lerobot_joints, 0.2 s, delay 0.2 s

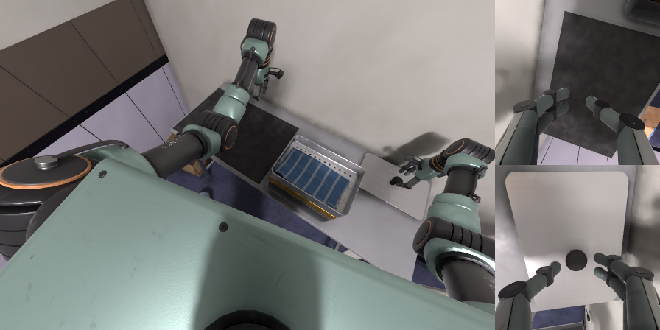R joints 40 26 49 20 -86 -4, 605 -484 872, 10 -2 -100, 97 -23 10, 48, tips 0 -33 145, 12 32 146, -12 32 146. L joints 53 -5 62 -4 -106 2, 679 193 1028, 14 0 -99, -99 0 -14, 24, tips 0 21 146, 12 -20 147, -12 -20 147. Torso joints 777. Base. Camera 114 22 1518, 42 17 -89, 37 -93 0
{"right_j1.pos": 39.9, "right_j2.pos": 26.0, "right_j3.pos": 49.2, "right_j4.pos": 20.2, "right_j5.pos": -86.1, "right_j6.pos": -3.5, "right_grip.pos": 38, "right_thumb_x.pos": 0.0, "right_thumb_y.pos": -33.1, "right_thumb_z.pos": 145.1, "right_index_x.pos": 11.5, "right_index_y.pos": 31.8, "right_index_z.pos": 146.3, "right_middle_x.pos": -11.5, "right_middle_y.pos": 32.0, "right_middle_z.pos": 146.3, "left_j1.pos": 52.7, "left_j2.pos": -5.1, "left_j3.pos": 62.0, "left_j4.pos": -4.0, "left_j5.pos": -106.4, "left_j6.pos": 2.5, "left_grip.pos": 19, "left_thumb_x.pos": 0.0, "left_thumb_y.pos": 21.0, "left_thumb_z.pos": 145.7, "left_index_x.pos": 11.5, "left_index_y.pos": -19.7, "left_index_z.pos": 146.9, "left_middle_x.pos": -11.5, "left_middle_y.pos": -19.9, "left_middle_z.pos": 146.6, "t1.pos": 777.3, "forward.pos": 0.0, "left.pos": 0.0, "turn_left.pos": 0.0}

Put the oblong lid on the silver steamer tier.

{"right_j1.pos": 41.0, "right_j2.pos": 24.8, "right_j3.pos": 41.8, "right_j4.pos": 19.0, "right_j5.pos": -79.5, "right_j6.pos": -5.2, "right_grip.pos": 38, "right_thumb_x.pos": 0.0, "right_thumb_y.pos": -33.0, "right_thumb_z.pos": 144.8, "right_index_x.pos": 11.5, "right_index_y.pos": 31.8, "right_index_z.pos": 146.3, "right_middle_x.pos": -11.5, "right_middle_y.pos": 32.1, "right_middle_z.pos": 146.3, "left_j1.pos": 52.7, "left_j2.pos": -5.1, "left_j3.pos": 61.9, "left_j4.pos": -3.9, "left_j5.pos": -106.4, "left_j6.pos": 2.5, "left_grip.pos": 19, "left_thumb_x.pos": 0.0, "left_thumb_y.pos": 21.0, "left_thumb_z.pos": 145.8, "left_index_x.pos": 11.5, "left_index_y.pos": -19.7, "left_index_z.pos": 146.9, "left_middle_x.pos": -11.5, "left_middle_y.pos": -20.0, "left_middle_z.pos": 146.5, "t1.pos": 777.3, "forward.pos": -0.1, "left.pos": 0.1, "turn_left.pos": 0.0}
